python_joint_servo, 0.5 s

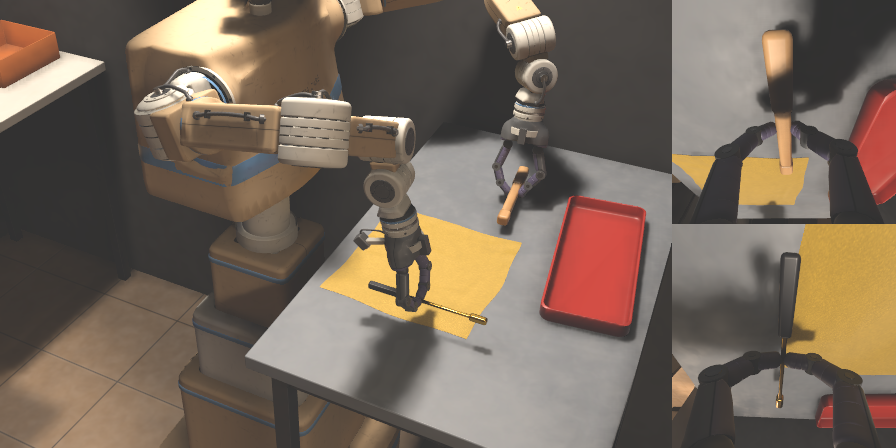R joints 110 16 -120 114 -61 -8 94, 400 -159 51, 26 1 -96, -3 100 0, 1, tips 0 -10 130, 0 7 130. L joints 107 38 -124 92 -52 19 -30, 437 263 41, 2 -26 -97, 100 7 0, 13, tips 0 15 146, 0 -15 147. Torso joints 509. Base. Camera 764 -1175 984, -37 72 -58, 89 45 -1
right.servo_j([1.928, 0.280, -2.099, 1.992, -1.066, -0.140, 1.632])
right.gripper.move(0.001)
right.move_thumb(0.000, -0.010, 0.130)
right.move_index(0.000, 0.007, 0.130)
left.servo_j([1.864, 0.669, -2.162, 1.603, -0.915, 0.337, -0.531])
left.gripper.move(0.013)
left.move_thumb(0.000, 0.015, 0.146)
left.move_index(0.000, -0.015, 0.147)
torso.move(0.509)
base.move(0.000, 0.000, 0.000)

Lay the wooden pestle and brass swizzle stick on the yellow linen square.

right.servo_j([1.928, 0.221, -2.105, 1.924, -0.900, -0.069, 1.015])
right.gripper.move(0.000)
right.move_thumb(0.000, -0.006, 0.128)
right.move_index(0.000, 0.000, 0.127)
left.servo_j([1.955, 0.666, -2.142, 1.705, -0.952, 0.356, -0.440])
left.gripper.move(0.000)
left.move_thumb(0.000, 0.007, 0.143)
left.move_index(0.000, -0.004, 0.142)
